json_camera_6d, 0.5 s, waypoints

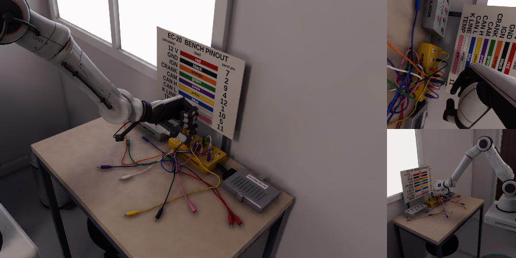R 9 24 1077, 81 57 13, 25 -53 81, 4, tips 25 48 155, 26 85 157, 9 62 105, -14 57 94, -30 55 85. Base. Camera 778, 6 -82 -57
{"arm": {"position": [0.009, 0.024, 1.077], "rotation": [-0.535, 0.621, 0.573, 0.245, -0.535, 0.809], "gripper": 0.004, "thumb": [0.025, 0.048, 0.155], "index": [0.026, 0.085, 0.157], "middle": [0.009, 0.062, 0.105], "ring": [-0.014, 0.057, 0.094], "little": [-0.030, 0.055, 0.085]}, "base": [0.000, 0.000, 0.000]}

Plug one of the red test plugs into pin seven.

{"arm": {"position": [0.009, 0.024, 1.076], "rotation": [-0.535, 0.620, 0.574, 0.244, -0.537, 0.808], "gripper": 0.004, "thumb": [0.025, 0.048, 0.155], "index": [0.026, 0.086, 0.157], "middle": [0.009, 0.062, 0.106], "ring": [-0.014, 0.057, 0.094], "little": [-0.030, 0.055, 0.085]}, "base": [-0.008, -0.134, 0.004]}
